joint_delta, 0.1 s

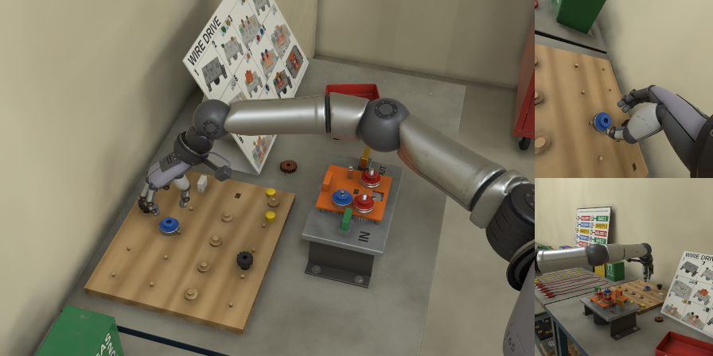R joints 102 59 68 51 -64 -50 -23, 613 -436 88, -1 1 -100, 99 14 -1, 37, tips 12 14 104, 20 64 106, 5 64 106, -8 34 56. Torso joints 693. Base. Camera 553 514 1075, -9 -71 -70, -99 12 1

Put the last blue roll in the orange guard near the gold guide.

R467483501473519528486500t500500500i500500500m500500500r500500500 B500500500
